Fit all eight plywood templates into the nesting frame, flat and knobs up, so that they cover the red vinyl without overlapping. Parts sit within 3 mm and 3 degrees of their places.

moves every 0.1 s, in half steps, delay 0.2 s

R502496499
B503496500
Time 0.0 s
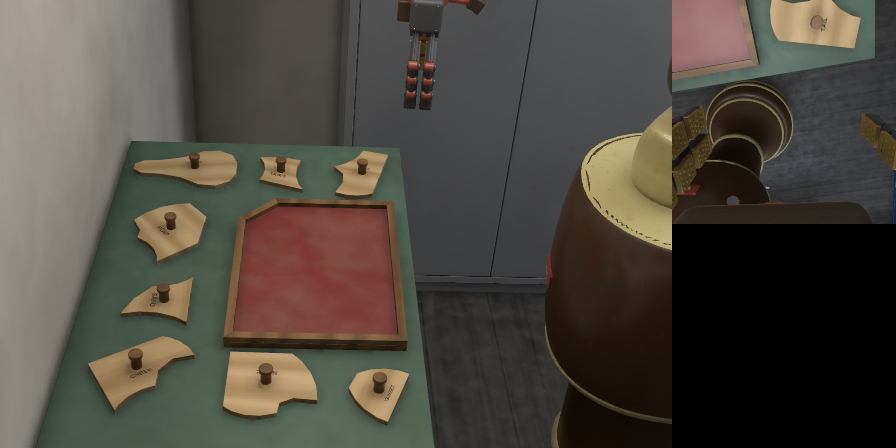C536 R546692619500600500511500599132e606548575

B509486500
B514477500
R498502508 B515477500
B510485500
hold
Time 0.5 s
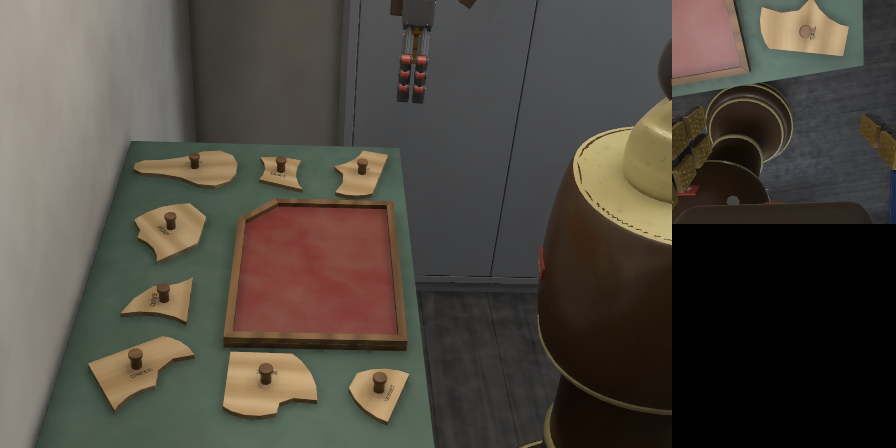C536 R542692628501600500511500599132e601548584

hold
hold
hold
hold
hold
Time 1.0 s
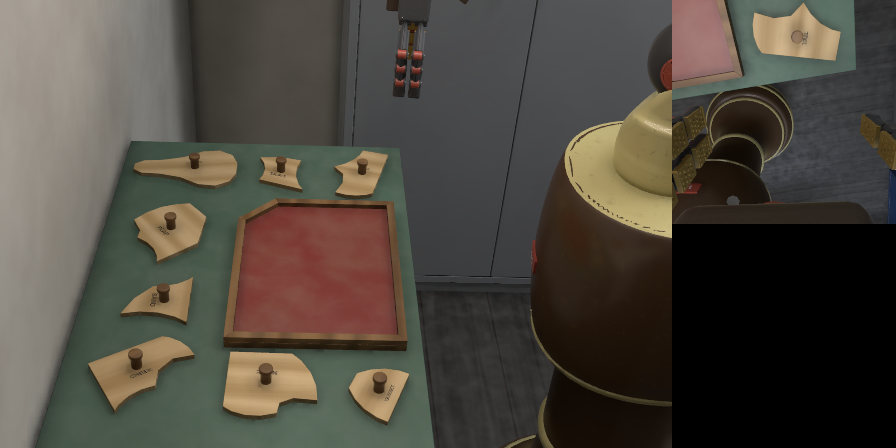C536 R542691628500600500511500599132e601548585

hold
hold
hold
hold
hold
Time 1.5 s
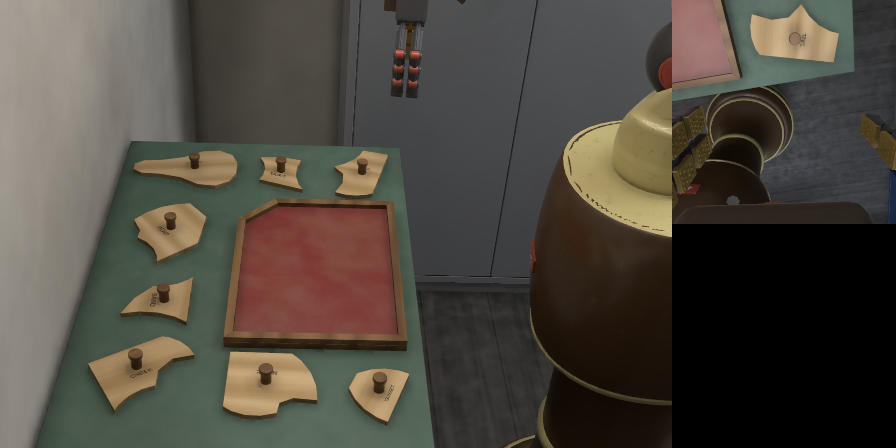C536 R541692629500600500511500599132e601548585

R500502500500500500460
R489520505500500500460
R475544509500500500460
R459570518
R448588523501500502460
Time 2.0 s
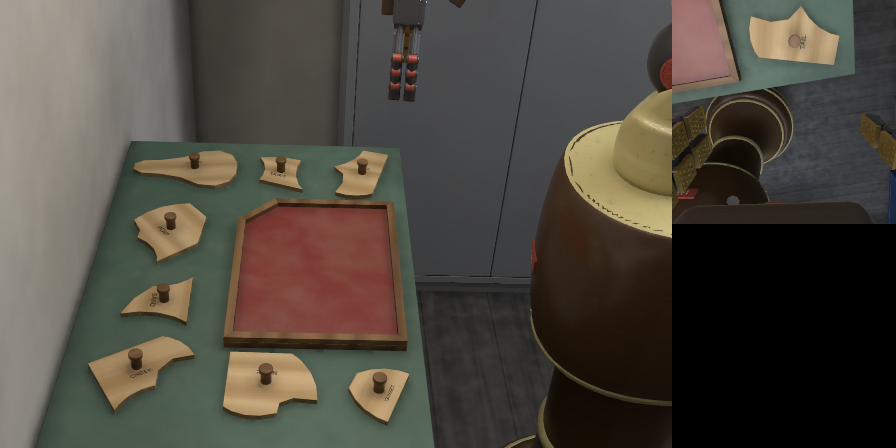C536 R537699630501600499511501599125e596551588

R451586520501500502460
R461572517501500502460
R472550512502500503460
R484530506502500503460
R492510503502498503468
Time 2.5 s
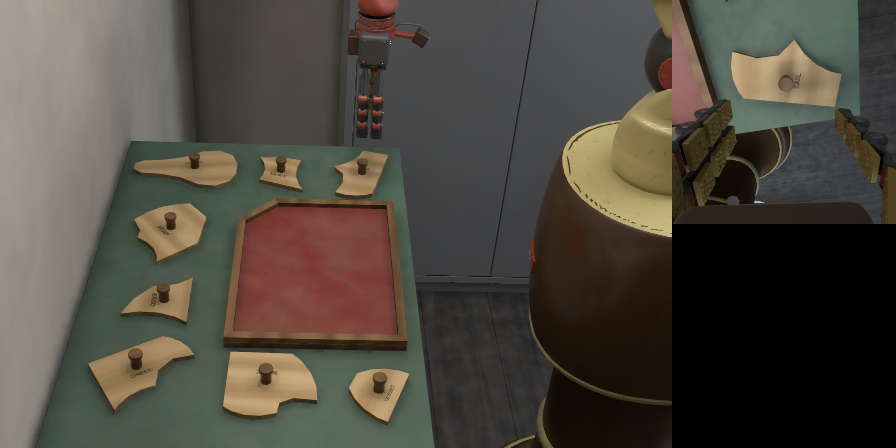C536 R526718636502600499512501599085e579566599

hold
hold
hold
R502498499
hold
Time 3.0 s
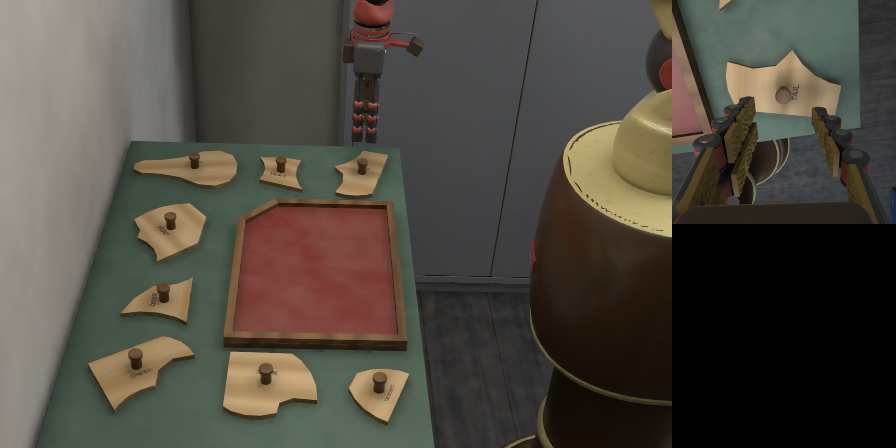C536 R525720636500600500511500599053e578567599

R502496496
R502494496
R503494498
hold
hold
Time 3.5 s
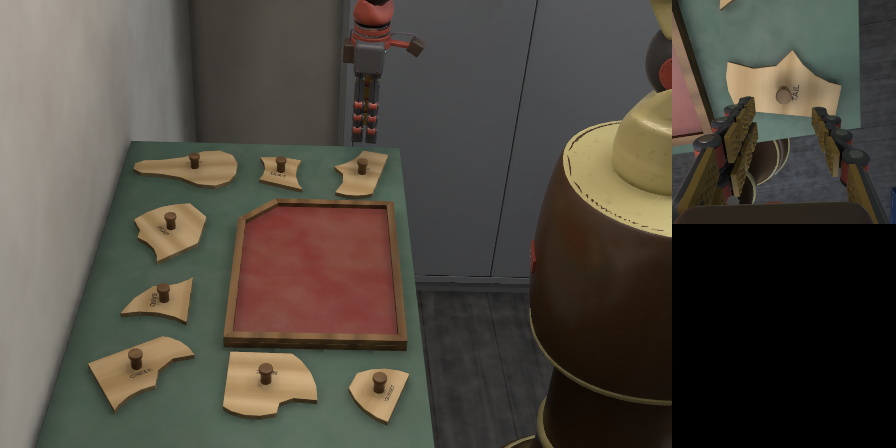C536 R525720636500600500511500599053e578567599

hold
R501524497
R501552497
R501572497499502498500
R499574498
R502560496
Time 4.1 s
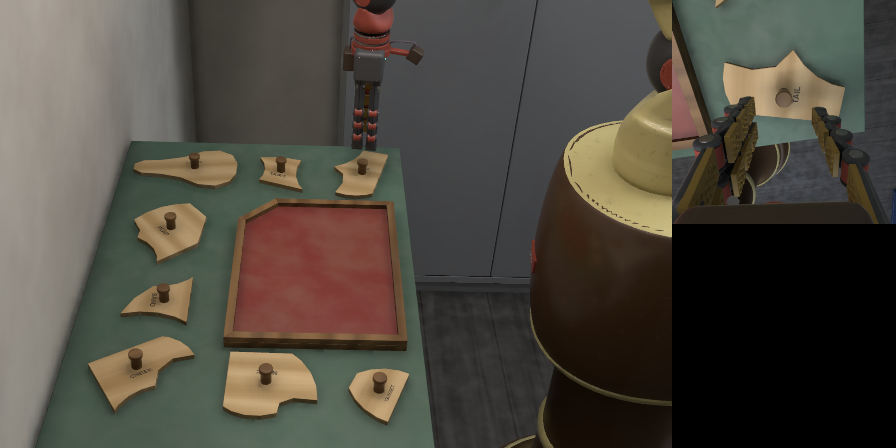C536 R525728636501600500511500599053e573574603

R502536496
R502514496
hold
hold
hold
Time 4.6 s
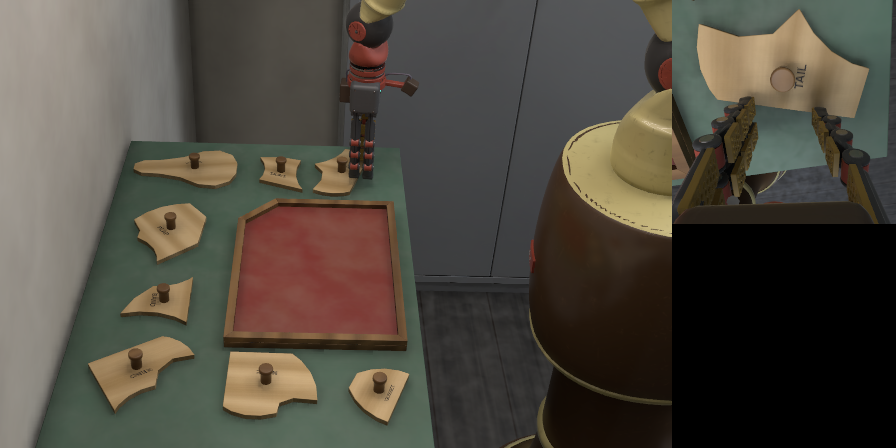C536 R525740636501600499512500599053e569580605

hold
R502462499500500500507
R494430499
R468430502499500503500
R446458505
